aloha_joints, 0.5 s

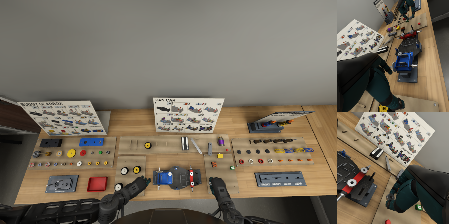R joints -37 69 -62 131 -53 -64 108, 83 -245 96, 0 -1 -100, 100 -2 0, 8, tips 15 29 124, 15 60 126, 6 45 62, -10 43 56. L joints -1 70 -91 135 -36 -39 58, 80 144 110, 0 0 -100, -57 82 0, 48, tips 15 -3 125, 15 -90 126, 6 -43 74, -10 -40 66. Torso joints 657. Base. Head 0 69. Camera 216 0 887, 36 0 -93, 0 -100 0
[-0.012, 1.222, -1.585, 2.354, -0.630, -0.679, 1.017, 0.50, 0.015, -0.003, 0.125, 0.015, -0.090, 0.126, 0.006, -0.043, 0.074, -0.010, -0.040, 0.066, -0.637, 1.203, -1.086, 2.290, -0.933, -1.124, 1.880, 0.09, 0.015, 0.029, 0.124, 0.015, 0.060, 0.126, 0.006, 0.045, 0.062, -0.010, 0.043, 0.056, 0.657, 0.000, 0.000, 0.000, -0.002, 1.201]

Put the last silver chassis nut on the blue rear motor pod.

[-0.011, 1.223, -1.585, 2.354, -0.630, -0.678, 1.017, 0.51, 0.015, -0.003, 0.125, 0.015, -0.090, 0.126, 0.006, -0.043, 0.074, -0.010, -0.040, 0.066, -0.567, 0.802, -1.190, 2.258, -0.944, -1.238, 1.488, 0.00, 0.016, 0.041, 0.121, 0.017, 0.049, 0.123, 0.006, 0.045, 0.062, -0.010, 0.043, 0.056, 0.657, 0.000, 0.000, 0.000, -0.005, 1.201]
